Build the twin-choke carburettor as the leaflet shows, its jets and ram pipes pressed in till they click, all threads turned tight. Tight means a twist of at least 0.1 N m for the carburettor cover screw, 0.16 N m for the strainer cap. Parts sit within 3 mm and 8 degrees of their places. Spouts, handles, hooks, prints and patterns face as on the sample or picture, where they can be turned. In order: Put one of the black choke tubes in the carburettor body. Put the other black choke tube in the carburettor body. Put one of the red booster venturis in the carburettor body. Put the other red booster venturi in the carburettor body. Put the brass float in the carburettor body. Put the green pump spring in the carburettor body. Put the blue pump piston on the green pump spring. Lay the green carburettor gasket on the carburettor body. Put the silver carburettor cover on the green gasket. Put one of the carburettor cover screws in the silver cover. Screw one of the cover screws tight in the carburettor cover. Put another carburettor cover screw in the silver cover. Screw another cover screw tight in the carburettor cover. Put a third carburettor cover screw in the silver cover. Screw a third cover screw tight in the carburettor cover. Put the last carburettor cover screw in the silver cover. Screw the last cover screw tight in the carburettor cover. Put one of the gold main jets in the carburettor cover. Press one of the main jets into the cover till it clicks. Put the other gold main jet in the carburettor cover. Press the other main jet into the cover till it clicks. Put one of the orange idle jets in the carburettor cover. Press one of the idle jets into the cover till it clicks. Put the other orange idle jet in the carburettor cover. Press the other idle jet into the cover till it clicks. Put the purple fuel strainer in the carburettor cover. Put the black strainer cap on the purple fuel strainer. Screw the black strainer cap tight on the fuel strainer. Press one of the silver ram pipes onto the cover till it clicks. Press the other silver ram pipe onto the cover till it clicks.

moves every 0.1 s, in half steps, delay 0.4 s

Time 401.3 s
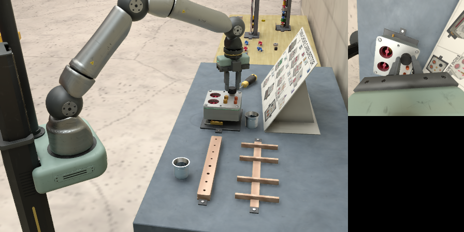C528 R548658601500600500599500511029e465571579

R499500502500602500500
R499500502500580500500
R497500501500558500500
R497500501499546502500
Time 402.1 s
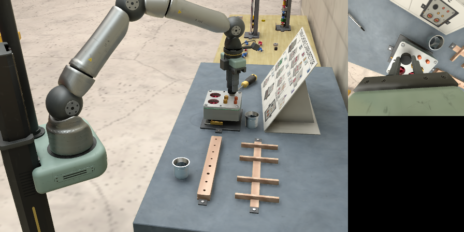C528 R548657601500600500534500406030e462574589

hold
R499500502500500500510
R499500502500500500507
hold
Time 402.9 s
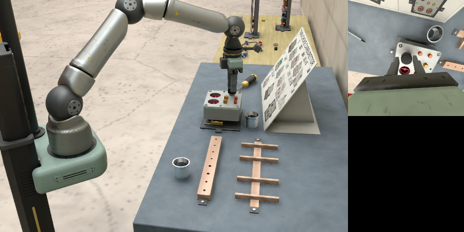C528 R548657601500600500512500401037e460579597

R501474498500498500500
R501462498500488500500
R501462498500476500500
R508478491500468500500
R513500480500466500472
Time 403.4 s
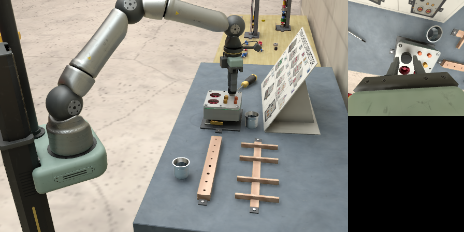C528 R548655601500600500512500401037e460578597

R519514472500466500500
R519520472500466500500
R520524470500466500500
R521524469500466500500
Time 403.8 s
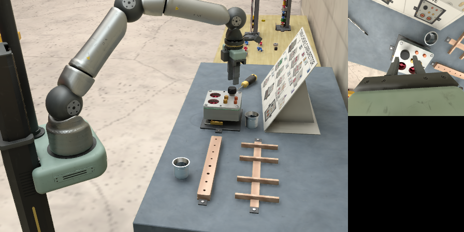C528 R550650599500600500530500405031e460576594

R521522469500466500500
R520522470500466500500
R520522470500466500500
R521522469500466500500
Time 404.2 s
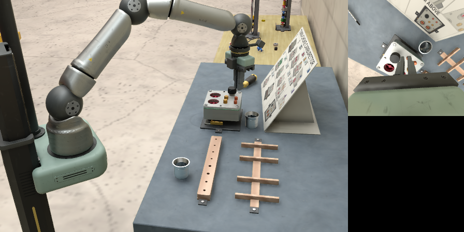C528 R554654593500600500554500416008e464577590

R520524470500466500500
R520524470500466500500
R520524470500468500500
R519524472500470500500
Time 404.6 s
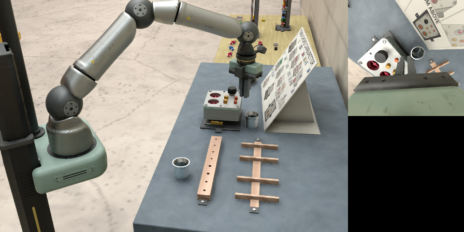C528 R558659586500600500574500433008e469580586

R511524483501480498500
R504524493501492498500
R501514498500498500500
hold
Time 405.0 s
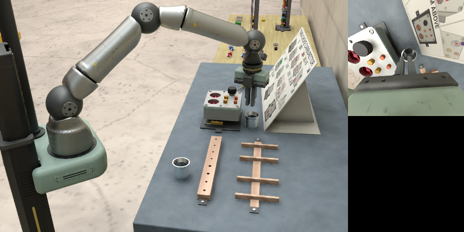C528 R563664579500600500589500454008e475583582

R500500500
hold
R500502500
R500512500
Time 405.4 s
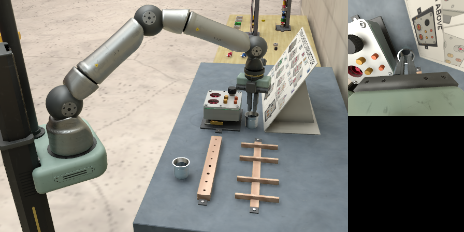C528 R564668578500600500592500460008e477584580

R500522500
R500526500e504510508
R498522499e504510508
R500522500e504508505
R500520500
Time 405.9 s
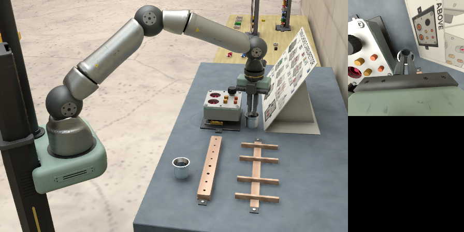C528 R564670578500600500592500460008e477585581

R500516500
R500508500500500500515
R500504500
hold
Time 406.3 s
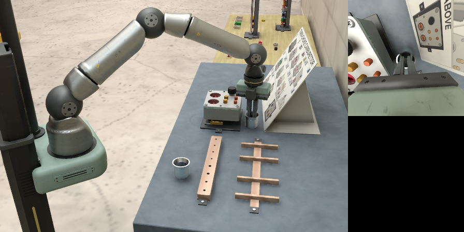C528 R564675577500600500592500460008e478587582

hold
hold
hold
hold
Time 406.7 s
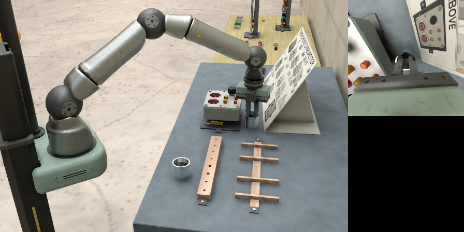C528 R564677577500600500592500460015e479588582

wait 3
R500488500
R500470500500496500500
R500444500500486500500
R500426500500476500500
R496414502500470500500
R488414504500466500500
R467430509500464500500
R447448515500464500500
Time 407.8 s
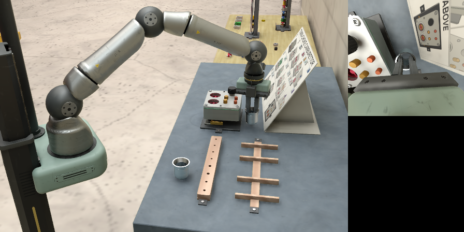C528 R564670577500600500594500465015e477585581

R424468523500464500500
R410482526500464500500
R403486529499466502500
R407490526499466502500
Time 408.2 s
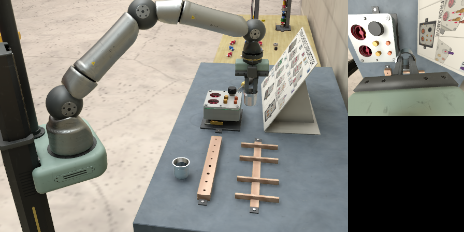C528 R560653579500600500599500489015e471577578

R428508521501468503500
R452526513502472501500
R478534507500482500500
R492530502
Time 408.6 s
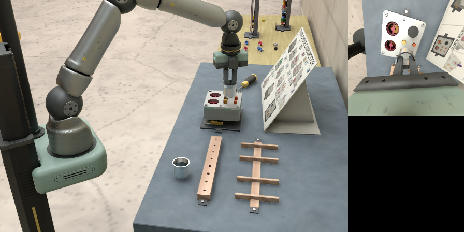C528 R541647584501600500599499517015e455563577

R500518500
hold
hold
R502500501
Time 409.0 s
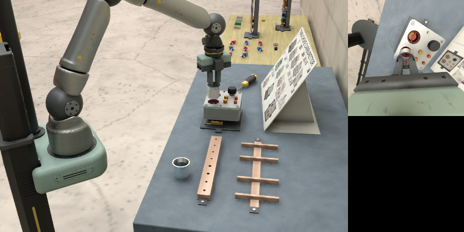C528 R530652588501600500593499536015e447558575

hold
R500500500
hold
hold
R501502498
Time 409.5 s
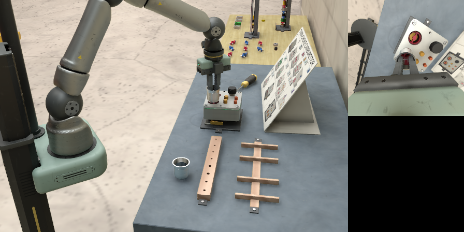C528 R530654588500600500593500537015e448559576

R503504499
R502506501
R500506500
R500508500
R500508500
hold
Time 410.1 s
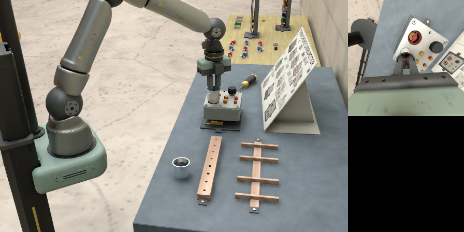C528 R530655588500600500593500536015e448559576

hold
hold
hold
R500504500
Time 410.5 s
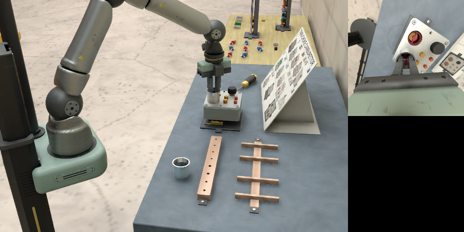C528 R530656588500600500593500536015e449560576

R500510500
R500514500
R500518500
R500522500
R500526500
R500530500
R500532500
R500534500
hold
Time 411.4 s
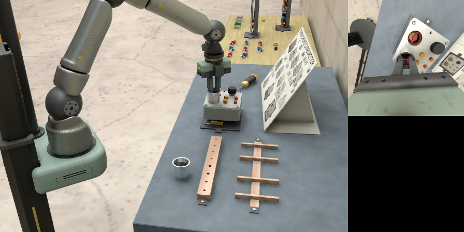C528 R530657588501600500593499536015e449560577

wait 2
R500524500
R500516500
R500506500
R500500500
R500498500
hold
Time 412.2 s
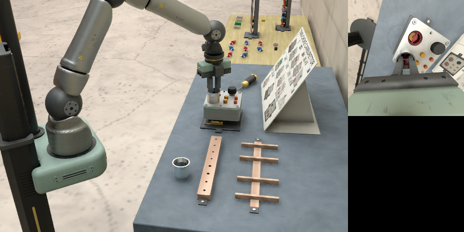C528 R530657588500600500593500536015e449560577

hold
hold
R500496500500500500492
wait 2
R500500500500498500504
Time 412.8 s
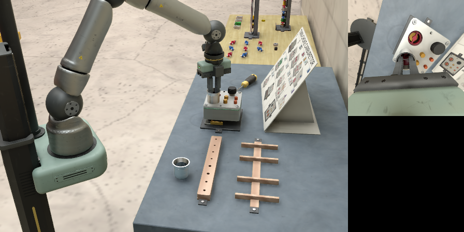C528 R530657588500600500593500536015e449560576

hold
hold
hold
hold
